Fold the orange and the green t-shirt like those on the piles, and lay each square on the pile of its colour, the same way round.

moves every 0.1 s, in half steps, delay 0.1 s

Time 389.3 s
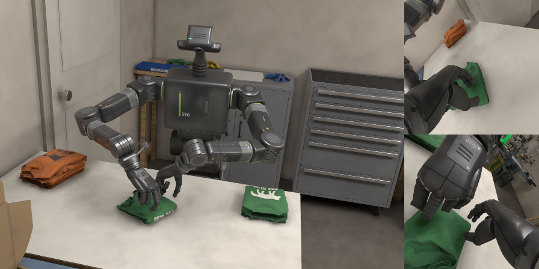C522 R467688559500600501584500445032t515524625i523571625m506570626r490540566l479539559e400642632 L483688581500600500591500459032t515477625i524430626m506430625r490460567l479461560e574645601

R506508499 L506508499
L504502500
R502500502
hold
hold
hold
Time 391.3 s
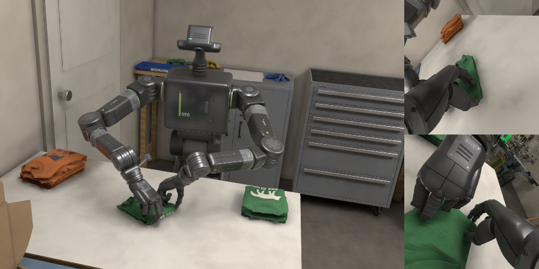C522 R469699557500600501584500445032t515523625i523571625m506570626r490540566l479539559e403647632 L485700580499600500591501460032t515477625i524430626m506430625r490460567l479461560e575651603

R500512502 L504510502
R500510502 L504508500m500499501
R500508500 L504506500m501498501
hold
R500506502
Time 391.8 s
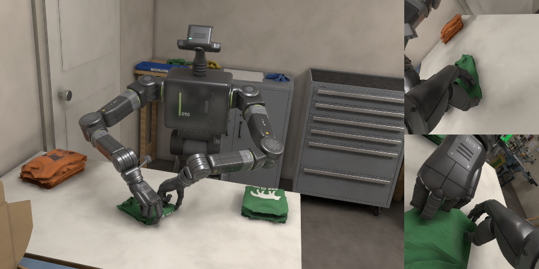C522 R469700557500600500584500445033t515523624i523571625m506570626r490540566l479539559e403648632 L485700580498600500591502460031t515477625i524430625m506430625r490460567l479461560e574652603

Lt499500500
L502504502
Rt499501500
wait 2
R500504504t500506500i500495500m500494500 Lt500494500i500505500m500504501
Lm500504500
Ri500495500m500494500 Li500505500m500505500
Rt500506500i500494500m500494500 Lt501494500i500506500m500505500
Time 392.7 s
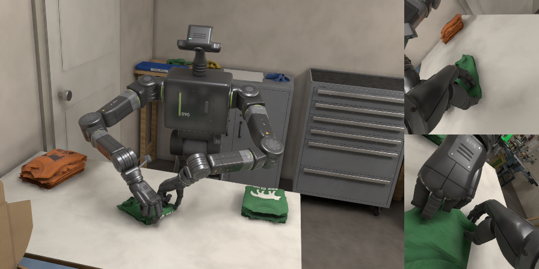C522 R469700557500600500584500445026t515525625i523567626m506565626r490540566l479539559e403648632 L485700580498600500591502460025t514473625i524432626m507432625r490460567l479461560e574652603

Rt500506500m500494500 Li500506500m500505500
Rt500504500i500494500m500494500 Lt501494500i499507500m500505500
Rt500502499i500494499m500494499 Lt500494499i499508499m500505500
Ri500494500m500493499 Lt500493499i499508499m500505500
R500504502i500494500m500493499 L506504499t500493499i500508499m500505500
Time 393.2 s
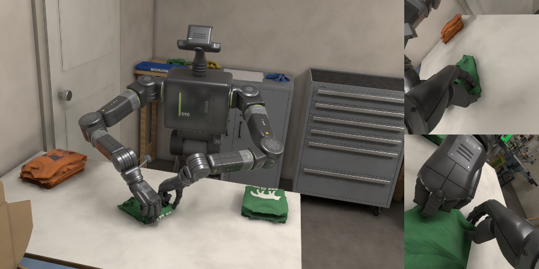C522 R469700557500600500584500445018t515526625i524559625m506557626r490540566l479539559e403648632 L485700580498600500591502460014t515468625i524438626m507438625r490460567l479461560e574652603

R500504502i500495500m500494500 Li500502500m500506500
Rt500502500i500493500m500494500 Lt501494500i499501499m500506500
Ri500493499m500494499 Lm499506499
R500506502i500493499m500494499 L504506502t501493499m499502499
Rt501511498i498494498m500494497 Lt501491499i500501500
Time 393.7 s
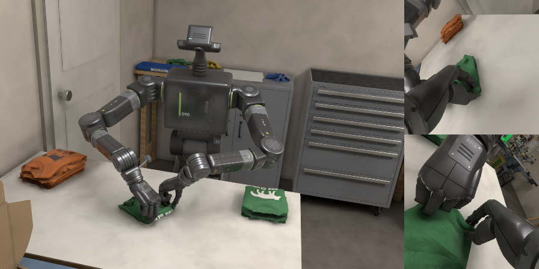C522 R469700557500600500584500445013t515525625i524553627m506551627r490540566l479539559e403648632 L485700580499600500591501460008t514464625i524440626m507442626r490460567l479461560e574651603

Rt502525493i497491496m499489494r500501498l500501498 L502504502t501490497i500503499m500505498r500500499
Rt504536487i495485493m498484490r500500497l501500497 Lt503479492i499510497m499511495r500500497l500499498
R498504502t504536485i495483492m497483489l501500497 Lt504468484i497516494m499517492l501500497
Rr500500497l501500497 Lt505466482i497516493m499518490r500500497l501499497
R498504502t504534485r500500497 Lr500500497l501499497
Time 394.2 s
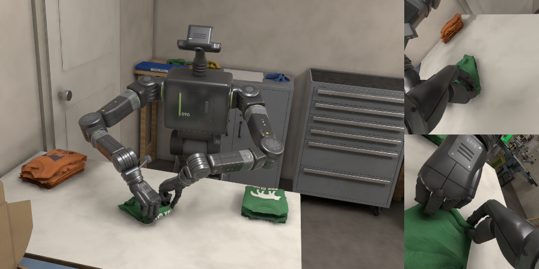C522 R469700557500600500584500445004t516531624i523549625m507549626r490540563l479539556e403648632 L485700580499600500592501460001t514459624i524442625m507443626r490460564l479461557e574651603

R498506502t504535485i495482491m497482489l500500498 L502504502r500500497
Rr500500497l500500498 Lm504516492r500500497l500500498
Ri494482491l500500498 L502504502r500500497l500500498
Rr500501497l500501498 Ll500500498
L502506502r500499497l500499498
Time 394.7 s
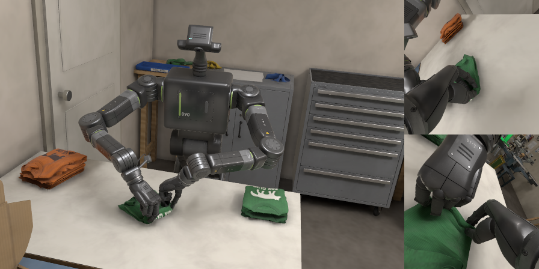C522 R469700557500600500584499445003t516531624i524549625m507549626r491540559l479539553e403648632 L486700580499600500591501460000t513459624i524442625m500445624r490460560l479460554e574651603

Rt503536485l500501499 Ll500499498
Rr499501499l500501499 L502504502500500498500
Lr499499499l500499499
Rr499501499l500501499 Ll500499499
Rr500501499
Rr500502499 Lr500499499
hold
Lr500499499
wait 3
R498496502 L502494502
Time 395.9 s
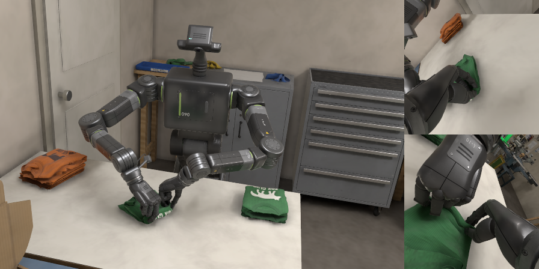C522 R469700557500600500584499445003t516531624i525549625m507550627r490543556l478542551e403648632 L485700580499600500591501460000t513459624i524442625m501445625r490457556l478458551e574651603

R497484504 L500484502
R497476504 L498476504
R497470504 L497470504
R497468504 L498468504
R497470504 L498470504
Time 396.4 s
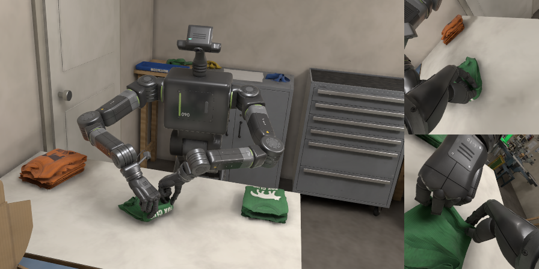C522 R468695558500600500584500445003t516532624i525549625m507550627r490543556l478542551e402646632 L485695580500600500591500460000t514459624i524442625m501446625r490457556l478458551e574650602

R498470502 L498472504
R498472502 L498474504
R500482502 L498482504
hold
hold
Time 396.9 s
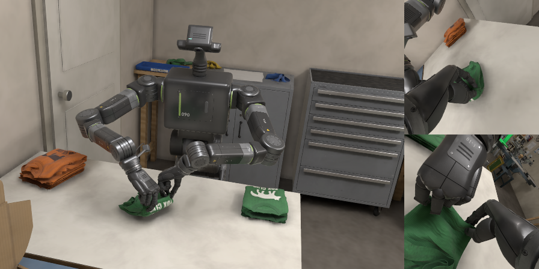C522 R467690558500600500584500445003t516532624i525549625m507550627r490543556l478542551e400643632 L484689581500600500591500460000t514459624i524442625m501446625r490457556l478458551e574647601

R500498502
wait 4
R498490502 L498490502
R497480504 L497482504
R495470507 L493470505
R491464509 L491464507
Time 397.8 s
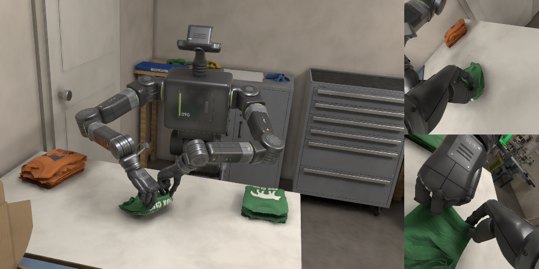C522 R467687558500600500584500445003t516532624i525549625m507550627r490543556l478542551e400643632 L484687581500600500591500460000t514459624i524442625m501446625r490457556l478458551e574646601

R491458509 L489458507
R489456509 L487458510
R489454509 L489454507e491476493
R489454509 L489456507e491472491
R491452509e490474503 L491454507
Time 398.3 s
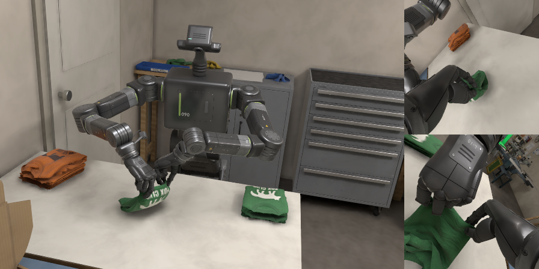C522 R464677560500600500584499445003t516532624i525548625m507550627r490543556l478542551e397639634 L480677582500600500591500460000t514458624i524442625m501446624r490457556l478458551e572642599

R489454509500502498500 L491456509498502498500
R489452509498502498500 L491452509498504498500
R487458510498502498500 L491456509498504496500
R489454507498504498500t504536484 L491454505
R489454507 L493456505498502498500
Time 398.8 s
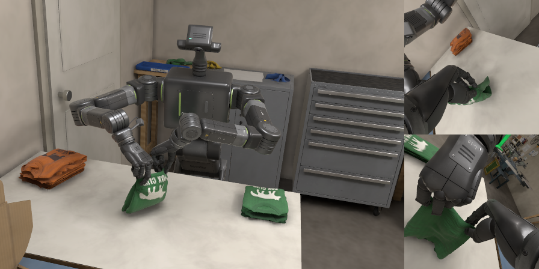C522 R461665562502600498583498444003t516532624i525548625m507550627r490543556l478542551e394633635 L478665584502600498590498457000t514458624i524442625m501446624r490457556l478458551e568634598

R491454509498504496500 L495454507498504498500
R493456509498504496500 L497454506498506496500
R497462508498508496500 L500460504498510496500
R505468505496514497500 L506468501496514497500
R511474505496518497500 L514476498496516497500
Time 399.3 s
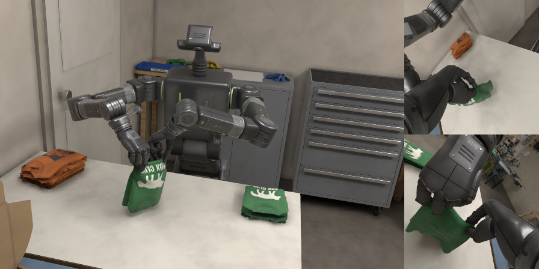C522 R458655564505600496579494439003t516532624i525549625m507550627r490543556l478542551e391629637 L476655585504600496588495452000t515458624i524442625m501446624r490457556l478458551e564628597

R515474504496518497500 L520476496496518497500
R519476504496516497500t504536484e496484502 L527478493496518497500
R521480504494516497500 L531478490494516497500
R525480503494518497500 L537480489496516497500
R527482503496518497500 L541480487496518497500m504513493
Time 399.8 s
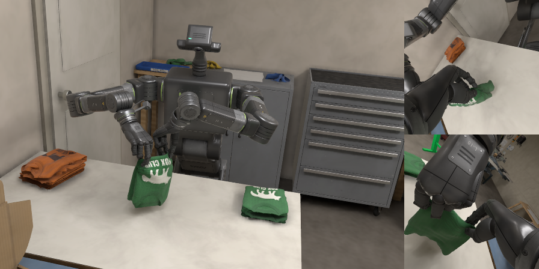C522 R462650564507599491570489429003t515532624i525548625m507550627r490543556l478542551e390626639 L481650583506599491580490441000t515458624i524442625m501447624r490457556l478458551e564624596

R529482503496518497500 L542482485496518497500
R530482500496518497500 L542484485496518497500
R531484502496516497500 L541486487496516497500e514484500
R531488502494516497500 L542488485496516497500
R528492501494518499500 L542490485493516495500
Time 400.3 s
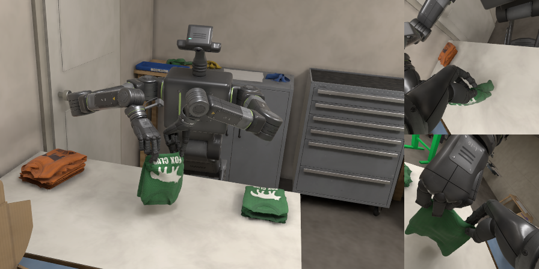C522 R470646564508599485556483419003t515532624i525548625m507550627r490543556l478542551e392624636 L493646578507599486568485429000t516458624i524442625m501447624r490457556l478458551e567621596

R528492501496518498500 L539492485495518495500
R526494501496516497500 L537494485496518497500
R526496501494516497500 L535496486494518499500
R524498501494518499500 L533496486494518499500
R526498501494518501500 L531498488494516497500e512482503
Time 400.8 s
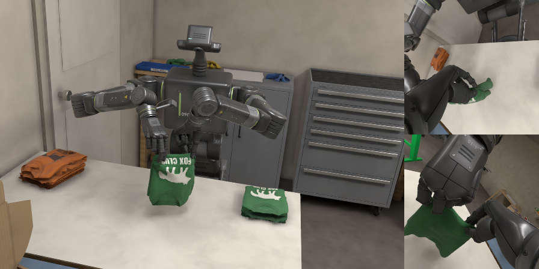C522 R477645563508598479542478412003t514532624i525548625m507551627r490543556l478542551e395624633 L502645573507598480555479419000t516458624i524442625m501447624r490457556l478458551e571619597

R524498499494518501500 L531498486494516499500e519474504
R524498499494518499500e524494481 L531498486494518499500e515480504
R526498501494516499500 L530498484494518499500e512482503
R526496501494516499500 L530498484494518499500e515478504
R526500501496518500500 L530498482494516499500e510484503
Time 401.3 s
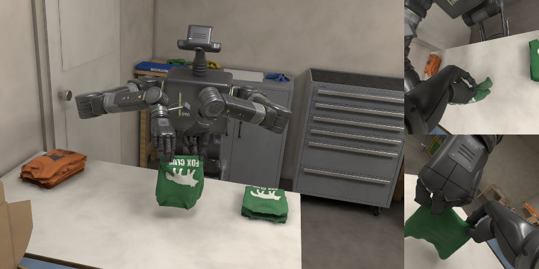C522 R483644563505596473528473408002t514532624i525548625m507551627r490543556l478542551e401623628 L510645569504596474542474413000t516458624i524442625m501447624r490457556l478458551e575614598

R526498499494518501500 L528498482494516499500e508490503
R526498499494518499500 L528498482494518499500e508488503
R526498501494518499500 L528498482494518499500e511482505
R526498501494518499500 L528498482494518499500e511484505
R526498501494516501500 L528498482494516499500e509482505
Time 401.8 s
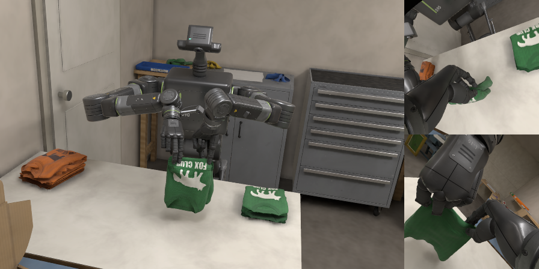C522 R490645562501595468512468406002t513532624i525548625m507551628r490543556l478542551e410623622 L517645563501595468527469409000t516458624i524442625m501448624r490457556l478458551e578610599

R524498499494516501500 L524498483496514498500e504486503
R520496500494514499500 L520496485496514498500e502482504
R514500500496510498500 L515500490496510498500
R508498501498506500500 L511496493496506500500
R504498503500504500500 L506498497498504500500
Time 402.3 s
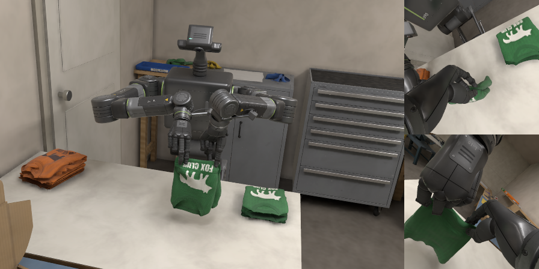C522 R495644561497593464501464407002t513533624i525548625m507551628r490543556l478542551e419622618 L522645559497594465516466408000t517458624i524442625m501448624r490457556l478458551e580606600

hold
hold
R498498502
hold
hold
hold
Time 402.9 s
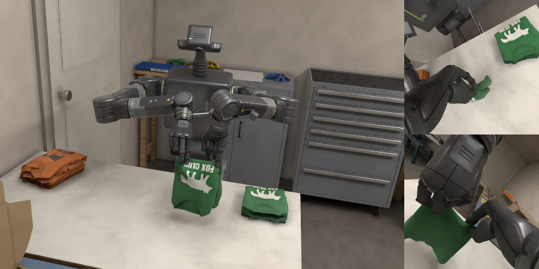C522 R495645561497593464499464407002t513533624i525548625m507551628r490543556l478542551e420622617 L523645559497593464515465407000t517458624i524442625m501448624r490457556l478458551e581606600

hold
hold
hold
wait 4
B499502500
B497508498
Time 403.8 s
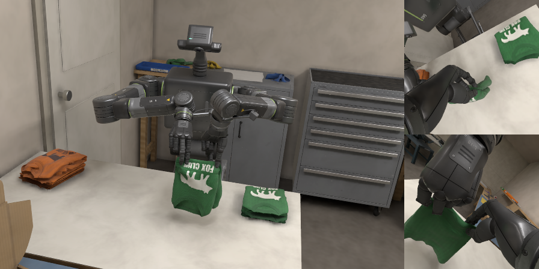C522 R495645561497593464499464407002t513533624i525548625m507551628r490543556l478542551e420622617 L523645559497593464515465407000t517458624i524442625m501448624r490457556l478458551e581606600

B494518496
B490530493
B486540492
B484548490
B482554489
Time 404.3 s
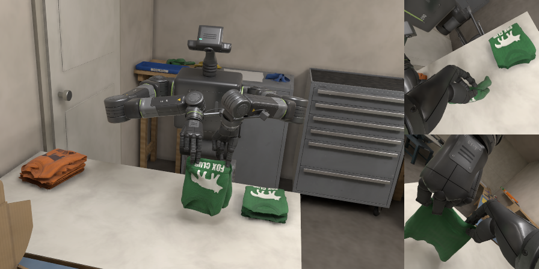C522 R507645564496593464497464407002t513533624i525548625m507551628r490543556l478542551e431622621 L534645561496593465513465407000t517458624i524442625m501448624r490457556l478458551e591606601

B480558487
B479561487
B479562487
B480561487
B481557487
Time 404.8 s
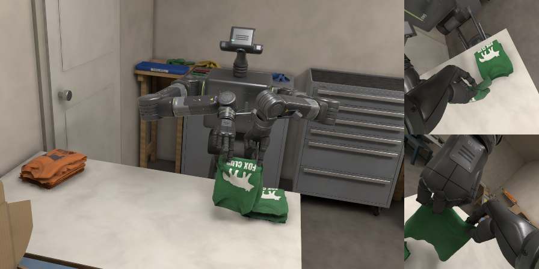C522 R532644570495593465493464407002t512533624i525548625m507551628r490543556l478542551e460622631 L559645566495593465509465407000t517458624i524442625m501448624r490457556l478458551e619606603

B483551489
B485544491
B488535493
B491525495
B495515497
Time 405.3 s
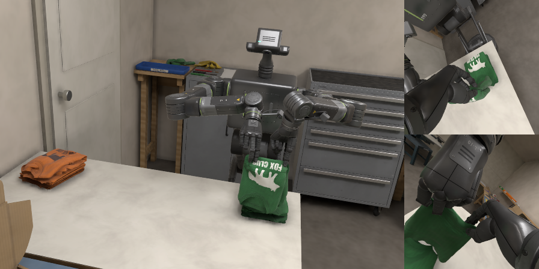C522 R556645574493593465490464407002t512533624i525548625m507551628r490543556l478542551e485622638 L583645568493593465505465406000t517458624i524442625m501448624r490457556l478458551e642606604

hold
hold
hold
hold
hold
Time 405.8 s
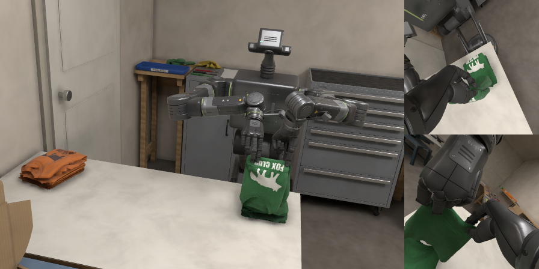C522 R557645574493593465489464407002t512533624i525548625m507551628r490543556l478542551e488623638 L584645569493593465505465406000t517458624i524442625m501448624r490457556l478458551e646606603

hold
hold
hold
hold
hold
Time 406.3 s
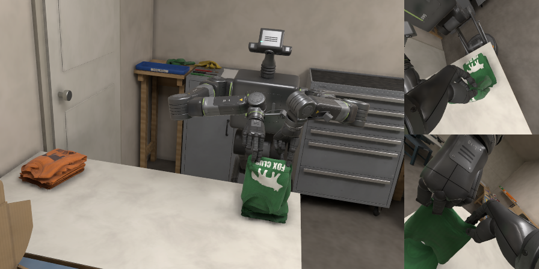C522 R557645574493593465489464407002t512533624i525548625m507551628r490543556l478542551e489622638 L584645569493593465505465406000t517458624i524442625m501448624r490457556l478458551e646606604

hold
hold
hold
hold
hold
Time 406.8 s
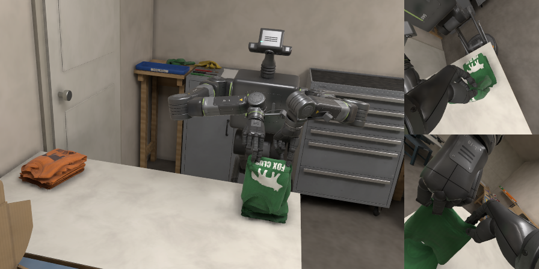C522 R557645574493593465489464407002t512533624i525548625m507551628r490543556l478542551e489622638 L584645569493593465505465406000t517458624i524442625m501448624r490457556l478458551e646606604

hold
hold
hold
hold
hold
